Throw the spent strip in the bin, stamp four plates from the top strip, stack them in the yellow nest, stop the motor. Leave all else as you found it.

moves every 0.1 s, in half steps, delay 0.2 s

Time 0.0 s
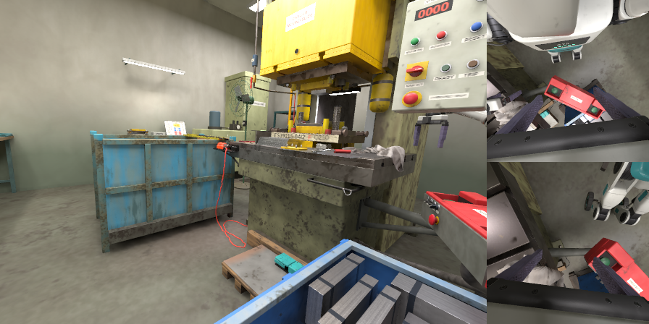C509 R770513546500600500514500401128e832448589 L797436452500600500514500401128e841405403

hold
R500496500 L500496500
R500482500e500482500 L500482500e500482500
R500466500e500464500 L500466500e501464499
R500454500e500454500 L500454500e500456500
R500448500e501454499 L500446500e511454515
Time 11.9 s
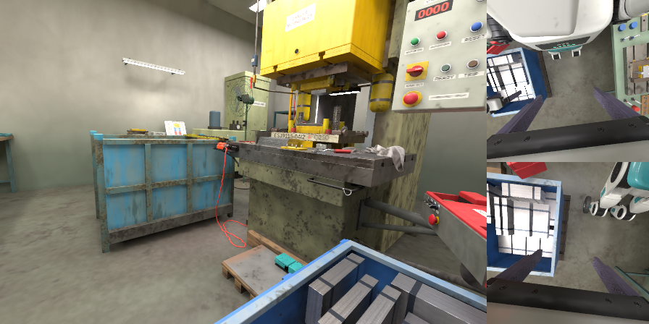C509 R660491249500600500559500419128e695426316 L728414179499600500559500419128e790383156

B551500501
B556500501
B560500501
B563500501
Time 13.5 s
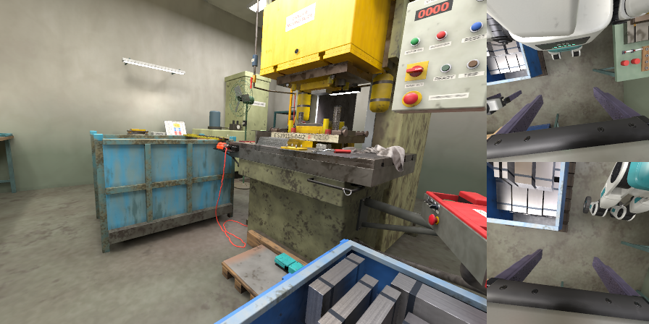C509 R571491182500600500560500420128e605426249 L641414112500600500560500420128e703383091

B558500501
B554500501
B549500501
B544500501
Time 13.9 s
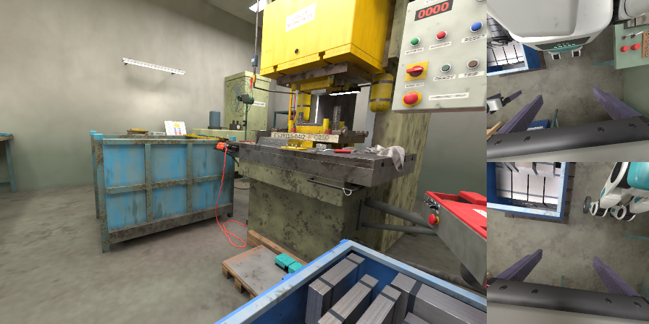C509 R549492164500600500560500420128e583426232 L619414095500600500561500420128e682383074

B539500501
B534500501
B528500501
B521500500
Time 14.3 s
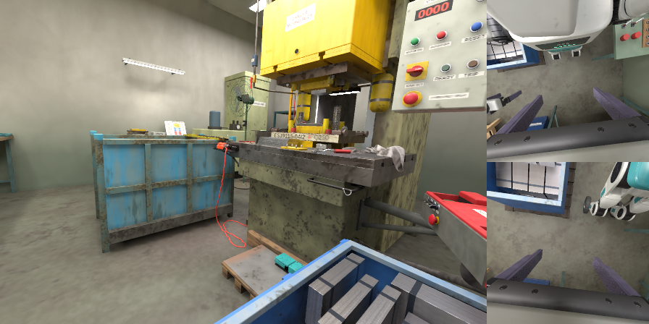C509 R533492152500600500561500420128e567426220 L603414083500600500561500421128e666383062

B514500500
B508500500
hold
hold
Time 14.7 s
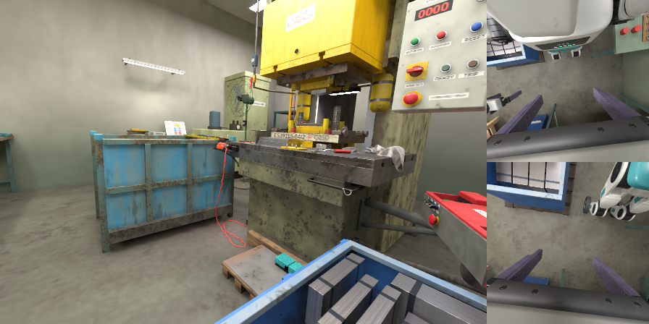C509 R526492146500600500561500420128e559426213 L595414077500600500561500421128e658383056

hold
hold
hold
hold
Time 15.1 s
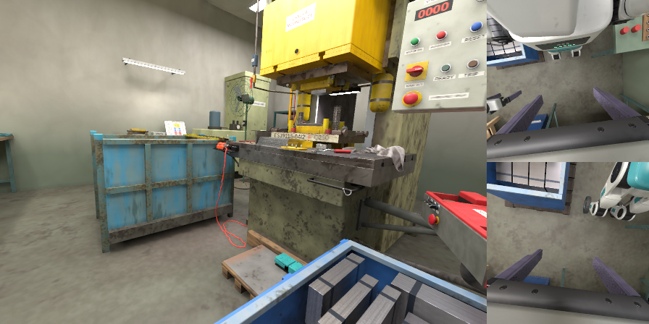C509 R525491146500600500561500420128e558426213 L595414077500600500561500421128e658383056

R499500499
R493502498497500503500
R483502496495502507500
R474504492494504511500
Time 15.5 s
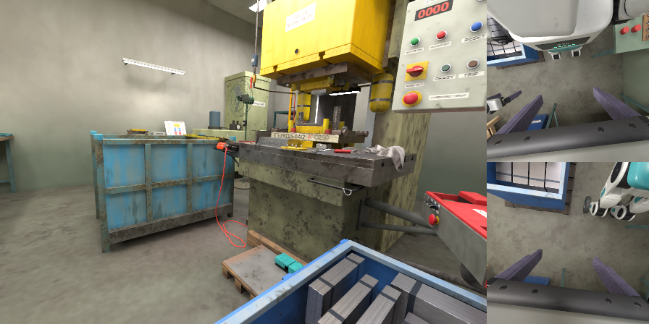C509 R525492146500600500561500420128e558426213 L595414077500600500561500421128e658383056

R462504488492504515500
R453504483489504518500
R443500481485506522500
R434498481483506526500
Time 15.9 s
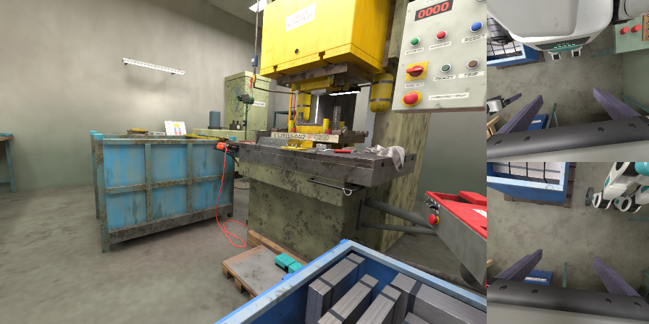C509 R520492144492600496559501419128e558428214 L595414077500600500561500421128e658383056

R428494476481506530500e504520513
R422488473478504533500e504518510
R417480470478504536500e502528514
R412472468475502538500e499534511
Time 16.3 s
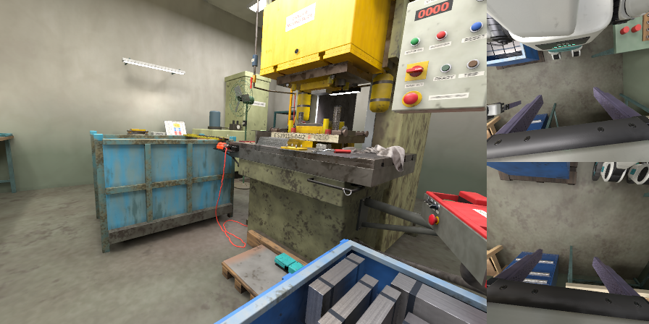C509 R506492139474595484555501416128e558432216 L595414077500600500561500421128e658383056

R413464466474500542500e502538514
R416452463471498545500e502544514
R423440456469494547500e501546513
R432430454471490548500e501550513
